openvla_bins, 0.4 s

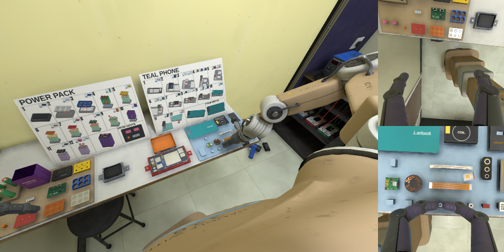R 202 85 716, -13 36 92, 92 -29 25, 6, tips 0 -12 130, 0 10 131. L -424 219 315, 0 65 76, 86 -39 33, 126, tips 0 75 146, 0 -74 147. Base. Head -30 50. Camera 618, 0 -64 -77

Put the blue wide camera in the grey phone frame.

123 122 119 128 128 128 0 128 128 128 128 128 128 128 128 128 128 128 128 255 128 128 128 128 128 128 128 128 128 128 128
